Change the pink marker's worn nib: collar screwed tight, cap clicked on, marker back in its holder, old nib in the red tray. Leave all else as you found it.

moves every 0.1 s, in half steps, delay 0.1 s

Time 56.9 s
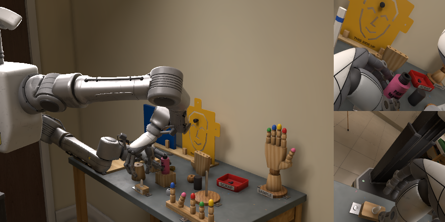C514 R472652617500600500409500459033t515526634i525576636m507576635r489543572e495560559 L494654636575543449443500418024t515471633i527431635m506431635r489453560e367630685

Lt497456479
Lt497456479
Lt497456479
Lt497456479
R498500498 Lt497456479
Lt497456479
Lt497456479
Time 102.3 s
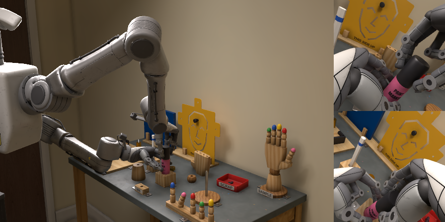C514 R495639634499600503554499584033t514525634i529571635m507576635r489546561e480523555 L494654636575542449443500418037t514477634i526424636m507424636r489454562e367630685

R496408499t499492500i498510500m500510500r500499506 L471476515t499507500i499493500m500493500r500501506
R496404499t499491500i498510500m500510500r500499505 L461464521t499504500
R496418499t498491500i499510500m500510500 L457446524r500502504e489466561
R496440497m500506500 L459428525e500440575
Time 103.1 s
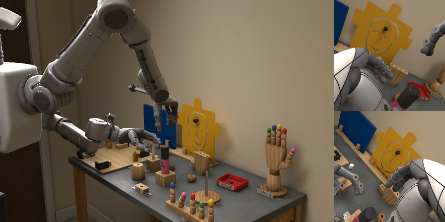C514 R495613634499600503554499584069t512509634i526593635m507594635r489544571e462503552 L482635643575542449443500418056t513486634i525413635m507413635r489457571e363620703

L491472502
hold
hold
R498498500
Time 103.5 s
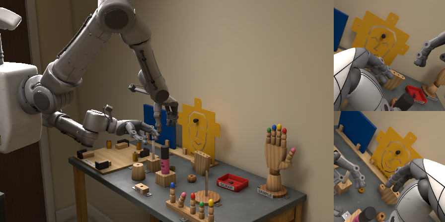C514 R495614634499600503554499584069t512508634i526593635m507594635r489544571e462503552 L481629644575542449443500418056t513486634i525413635m507413635r489457571e363618705

hold
hold
L496496499
hold
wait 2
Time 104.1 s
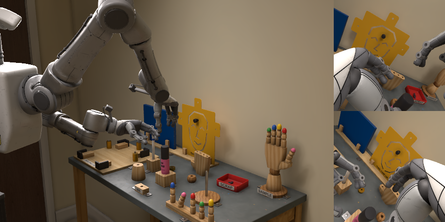C514 R495614634499600503554499584069t512508634i526593635m507594635r489544571e462503552 L481629644575542449443500418056t513486634i525413635m507413635r489457571e363618705

hold
hold
hold
hold
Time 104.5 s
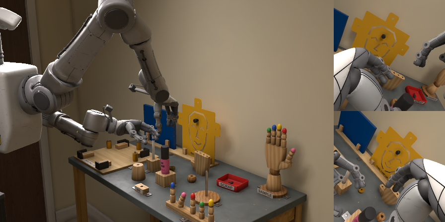C514 R495614634499600503554499584069t512508634i526593635m507594635r489544571e462503552 L481629644575542449443500418056t513486634i525413635m507413635r489457571e363618705

hold
hold
hold
hold
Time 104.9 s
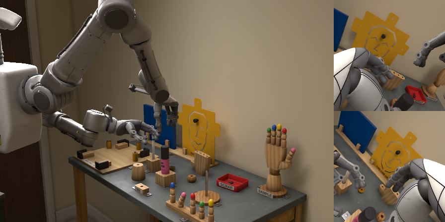C514 R495614634499600503554499584069t512508634i526593635m507594635r489544571e462503552 L481629644575542449443500418056t513486634i525413635m507413635r489457571e363618705

done
